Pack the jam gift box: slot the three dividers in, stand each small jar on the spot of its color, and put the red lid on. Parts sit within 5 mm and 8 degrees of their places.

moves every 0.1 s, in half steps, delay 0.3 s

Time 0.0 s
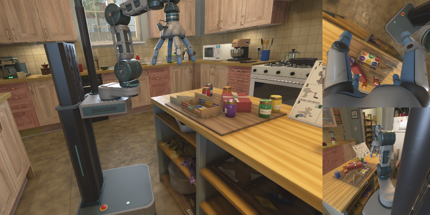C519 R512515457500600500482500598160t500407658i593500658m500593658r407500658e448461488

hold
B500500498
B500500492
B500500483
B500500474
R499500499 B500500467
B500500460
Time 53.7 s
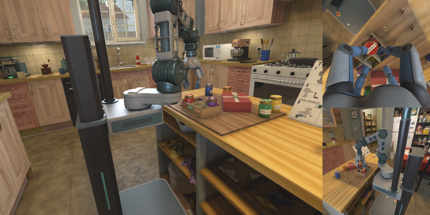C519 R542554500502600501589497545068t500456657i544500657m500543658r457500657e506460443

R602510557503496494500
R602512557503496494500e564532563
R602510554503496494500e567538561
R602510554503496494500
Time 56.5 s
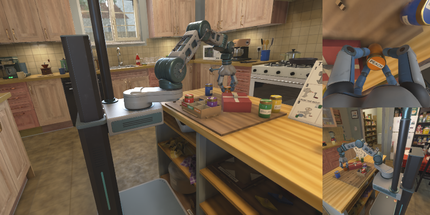C519 R604572537509599505584490553052t500464658i536500657m500535658r464500658e546485489

Rt500510497i489500496m500486495r511500496
Rt500515494i480500492m500477491r520500491
Rt500516493i478500490m500474489r523500490
R499494499
R497482500t500515494i479500491
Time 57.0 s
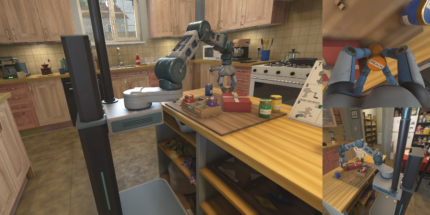C519 R605572537509599505584489553048t500467657i533500657m500534658r467500657e546485489

R500454500500498500500
R500424500500496500500
R492406489500488500500
R478404474500478500500e472466463
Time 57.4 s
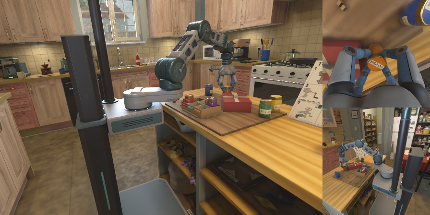C519 R604570537509600505584490553047t500467657i532500657m500533657r468500657e546485489

R460416453500472500500
R445434434500472500500
R432452421500474500500
R428466414500478500500
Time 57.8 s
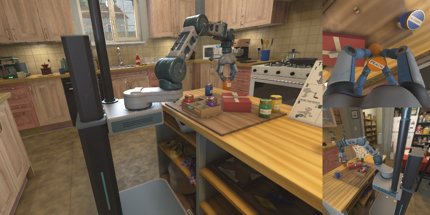C519 R601552533508599506578490562047t500467657i532500657m500533657r468500657e542479484

R427478412499480501500
R425486411500482503500
R424492412500484503500
R424494409499486501500
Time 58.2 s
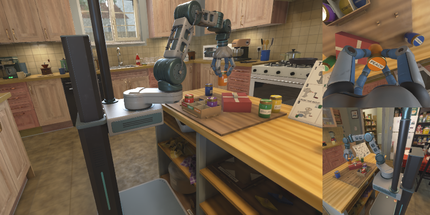C519 R588543516508599508565489575047t500467657i532500657m500533657r468500657e530468467

R424498412499486501500
R424500412500486503500
R425502411500486503500
R425504411499484501500
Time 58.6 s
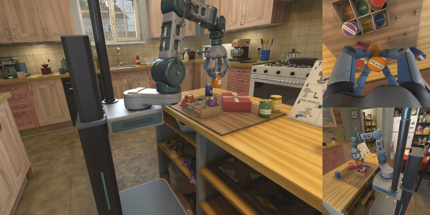C519 R573542498507599508556489582047t500467657i532500657m500533657r468500657e515462449

R427510415499480501500
R434514422499478501500
R449518438500480503500
R468520461500486503500
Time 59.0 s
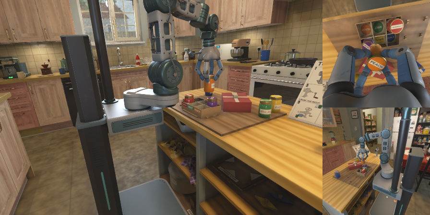C519 R557543479506599509546489588047t500467657i532500657m500533657r468500657e499460433

R486516483499492501500e493496487
R496508496500496500500
hold
hold
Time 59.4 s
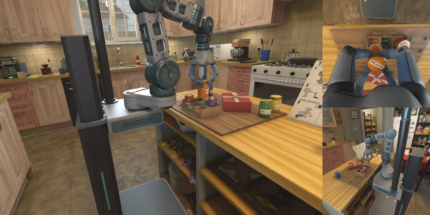C519 R548547468504599510535489593047t500467657i532500657m500533657r468500657e488461424

hold
R500508500499500501500
R499520499497500500500
R500538500
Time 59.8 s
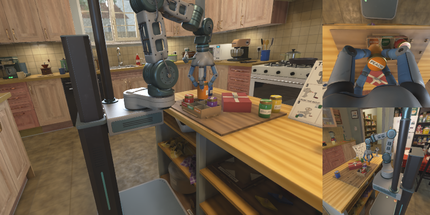C519 R548547468504599510534489593047t500467657i532500657m500533657r468500657e488461423

R500550500
R500558500
R500560500t500514495i479501490r522501490
R499556499i479501490r522501490
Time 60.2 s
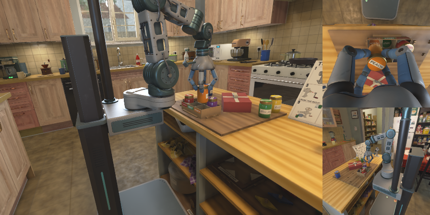C519 R548554468504600509534490594047t500467657i532500657m500533657r468500657e490461424

R499548499i479501491r522501491
R499534499
R500524500t500511497i484501494m500481493r517501494e516504502
R500514500t500504499i494500498m500493498r506500498
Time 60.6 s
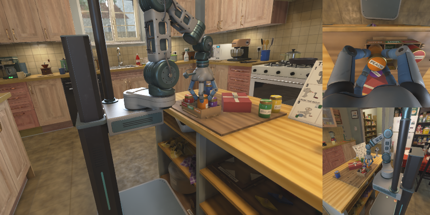C519 R548566467504600509534491594047t500467657i532500657m500533657r468500657e496460428

R499506499t500499500i501500500m500501500r499500500
Rt500497500i503500500m500503500r497500500
Rt500495500i505500500m500505500r495500500
Rt500494500i507500500m500507500r493500500
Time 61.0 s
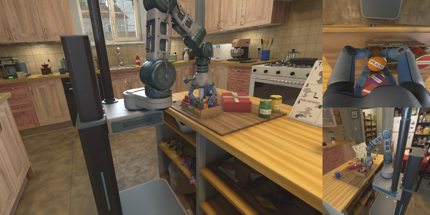C519 R548571467504600509534490594048t500467657i533500657m500534658r467500657e499461429

Rm500505500
Rt500498500i503500501m500502500r497500500
R500492500
R500480500
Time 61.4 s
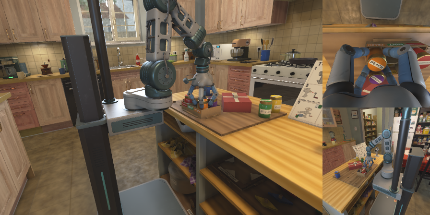C519 R548571467504600509534490594060t500461657i539500657m500540658r461500657e500461429

R500458503
R501430507
R508422520t500496500i504500500m500504500r496500500
R513436540
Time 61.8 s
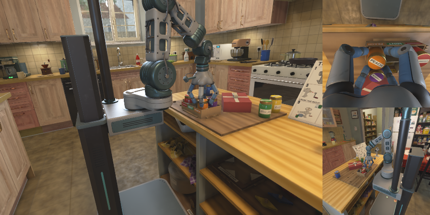C519 R548569467504600509534490594062t500459657i541500658m500541658r460500657e498461429

R524462566
R534486590499500499500
R539502604
R539508610
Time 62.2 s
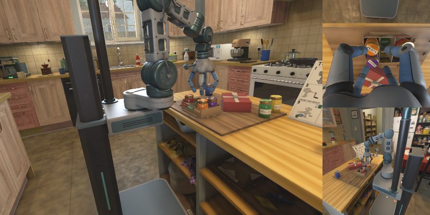C519 R550554473504600509534490593069t500456657i544500658m500544658r457500657e494460426

R539508610
R539508610
R539508610500500497500
R537508608
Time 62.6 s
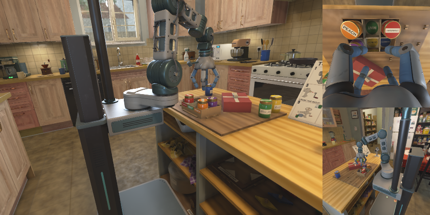C519 R557554495504600508534491594070t500455657i545500658m500544658r456500657e507461440

R539506607
R540508608
R539508610500500497500e542536587
R539508610
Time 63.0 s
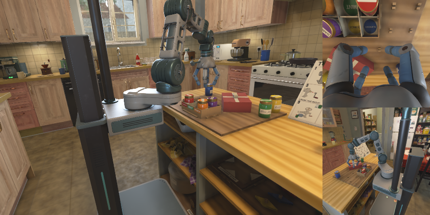C519 R565556518505600507534492594070t500455657i545500658m500544658r456500657e518464458

R539506607
R540508608501500496500
R538510605
R535510597
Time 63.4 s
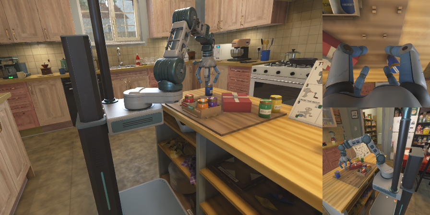C519 R573558541506600507534492594070t500455657i545500658m500544658r456500657e528472478

R530512577
R519516548
R508514523
hold
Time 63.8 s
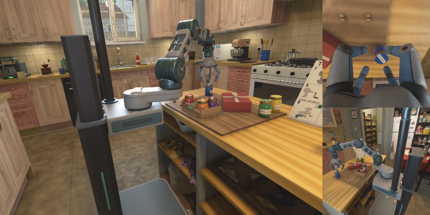C519 R580560562507600507534491594070t500455657i545500658m500544658r456500657e534481498

R501500501
hold
hold
R499510499
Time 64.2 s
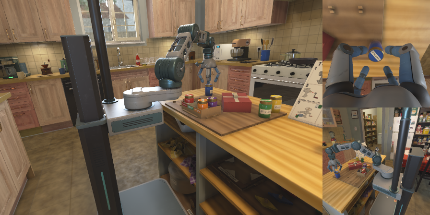C519 R582562567507599507534491594070t500455657i545500658m500545658r456500657e536486504

R499520499t500504500i496500500m500496500r504500500
R500532500t500504499i493500498m500493498r506500499
R500538500t500503500i496500500m500496500r503500500
R500536500t500505499i492500498m500492498r508500498
R500526500t500503500i497500500m500497500r504500500
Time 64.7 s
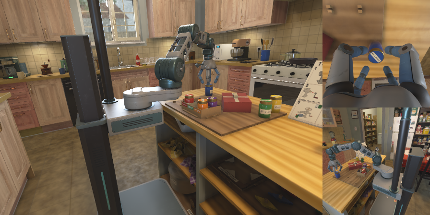C519 R582565567507599507534490594066t500457657i543500658m500543658r457500657e536486504

R500514500t500504500i496500500m500496500
R499506499t500503501i497500501m500497501r502500501
R500504500t500503501i497500501m500497501r503500501
R500504500t500504500i496500500m500496500r504500500
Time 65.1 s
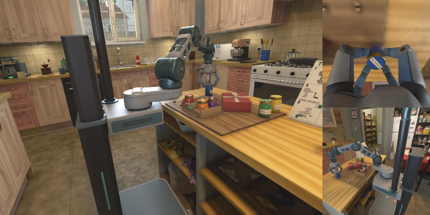C519 R582571567507599507534491594055t500462657i536500657m500536657r464500657e537488505

Rt500501500i499500500m500501500r505500500
Rt500504498i494500498m500494498r505500498
Rt500509497i486500495m500485495r514500495
Rt500515495i477500491m500476491r522500491
Rt500515494i477500490m500477490r523500490
R500494500m500477490
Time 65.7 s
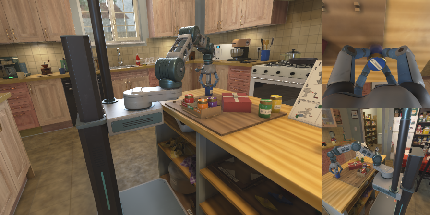C519 R582572567507599508534490594050t500465657i534500657m500534657r466500658e537488505

R500482500
R496462493t500513495
R489444480
R478438457
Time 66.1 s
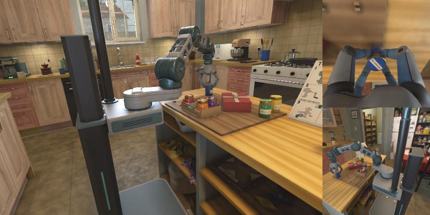C519 R582572567507599507534491594046t500467657i532500657m500532657r467500657e537488505

R465448431e472454427
R454460411
R448468403
R447472404
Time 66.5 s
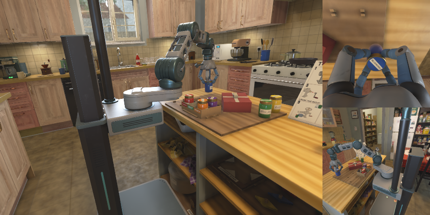C519 R580563563508599508534490594046t500467657i532500657m500532657r467500657e535482500

R447472404
R448472403
R448472403
R448472403
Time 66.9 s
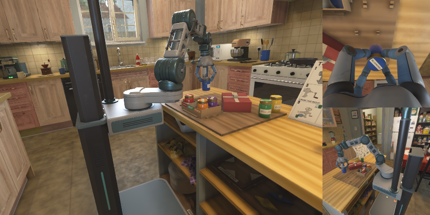C519 R570556544508599508534490594046t500467657i532500657m500532657r467500657e526472480

R447472401
R449476407
R454480414
R463488433
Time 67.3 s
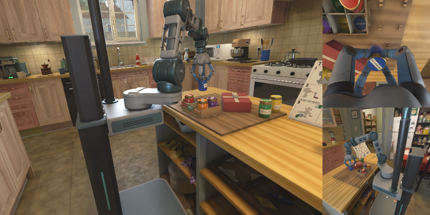C519 R559550523508599508534490594046t500467657i532500657m500532657r467500657e516464460

R475500457
R489506480
hold
hold
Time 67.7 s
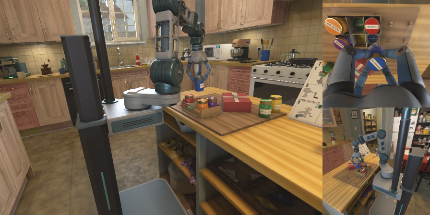C519 R550546505508599508534490594046t500467657i532500657m500532657r467500657e506461443

hold
R500506500497500503500
R501516499
R501530499500500503500
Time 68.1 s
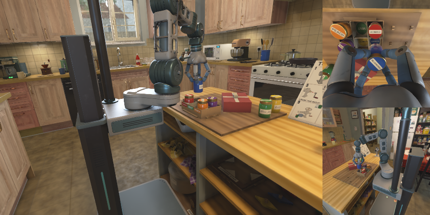C519 R549547503507599508534490594046t500467657i532500657m500532657r467500657e505461441

R500544500
R500556500
R500564500
R499562499
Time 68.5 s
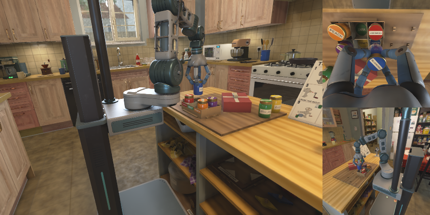C519 R549552503506600507534492594046t500467657i532500657m500532657r467500657e506461443

R499554499
R500540500
R500528500t500510497i483501493m500483493r517501493
R500514500t500503499i494500498m500494498r506500498
